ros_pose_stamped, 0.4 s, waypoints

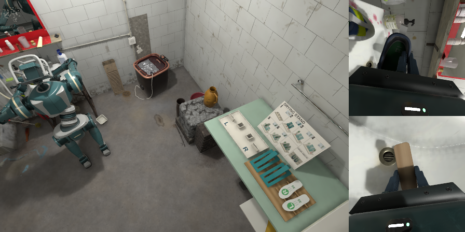R 625 -101 650, 52 -5 -85, 28 -93 22, 39. L 582 142 881, 96 -17 -22, 16 -29 94, 5. Base. Camera -1416 -145 2292, 44 -34 -83, -61 -79 0
right_pose: {position: {x: 0.6252, y: -0.1012, z: 0.6502}, orientation: {x: 0.947, y: 0.167, z: 0.264, w: 0.071}}
right_gripper: {position: 0.0392}
left_pose: {position: {x: 0.5823, y: 0.1424, z: 0.8811}, orientation: {x: 0.657, y: 0.422, z: 0.460, w: 0.423}}
left_gripper: {position: 0.0055}
base: {forward: 0.0000, left: 0.0000, turn_left: 0.000}

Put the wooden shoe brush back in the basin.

right_pose: {position: {x: 0.6264, y: -0.1030, z: 0.6322}, orientation: {x: 0.948, y: 0.163, z: 0.264, w: 0.072}}
right_gripper: {position: 0.0295}
left_pose: {position: {x: 0.5822, y: 0.1418, z: 0.8812}, orientation: {x: 0.656, y: 0.422, z: 0.459, w: 0.424}}
left_gripper: {position: 0.0003}
